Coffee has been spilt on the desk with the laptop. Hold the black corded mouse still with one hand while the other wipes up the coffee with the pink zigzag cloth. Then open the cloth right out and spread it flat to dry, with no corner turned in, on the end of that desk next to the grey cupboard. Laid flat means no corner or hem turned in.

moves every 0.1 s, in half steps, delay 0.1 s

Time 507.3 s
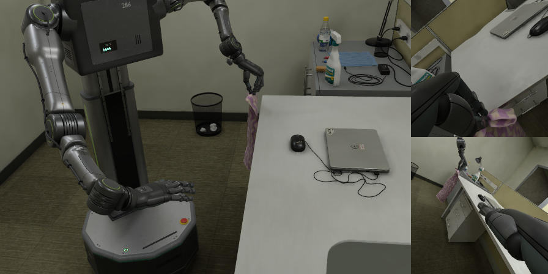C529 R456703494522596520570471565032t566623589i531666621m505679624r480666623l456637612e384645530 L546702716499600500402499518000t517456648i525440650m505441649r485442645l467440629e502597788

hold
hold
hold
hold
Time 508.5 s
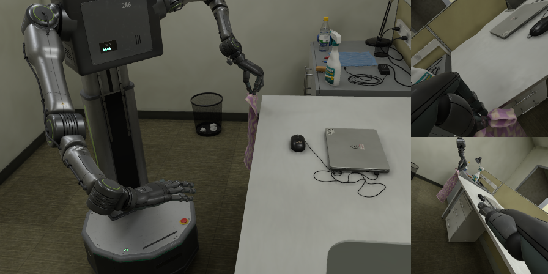C529 R456703494522596520570471565032t566623589i531666621m505679624r480666623l456637612e384645530 L546702716499600500402499518000t517456648i525440650m505441649r485442645l467440629e502597788

hold
hold
hold
hold
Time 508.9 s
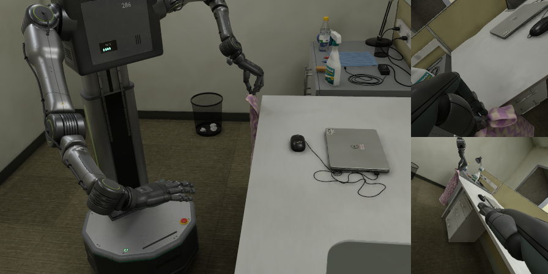C529 R456703494522596520570471565032t566623589i531666621m505679624r480666623l456637612e384645530 L546702716499600500402499518000t517456648i525440650m505441649r485442645l467440629e502597788

hold
hold
hold
hold
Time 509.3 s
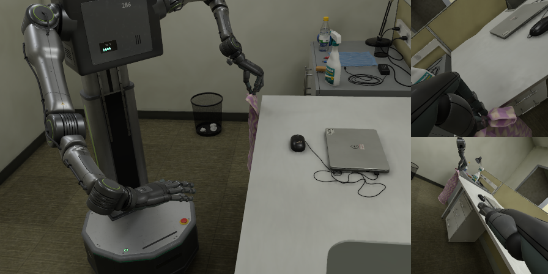C529 R456703494522596520570471565032t566623589i531666621m505679624r480666623l456637612e384645530 L546702716499600500402499518000t517456648i525440650m505441649r485442645l467440629e502597788

hold
hold
hold
hold
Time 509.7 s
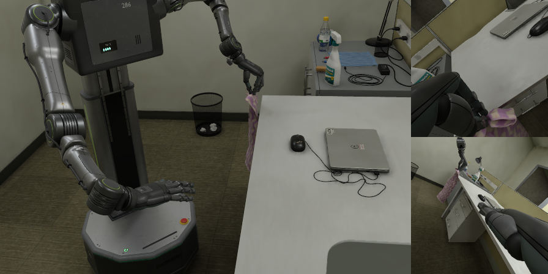C529 R456703494522596520570471565032t566623589i531666621m505679624r480666623l456637612e384645530 L546702716499600500402499518000t517456648i525440650m505441649r485442645l467440629e502597788

hold
hold
hold
hold
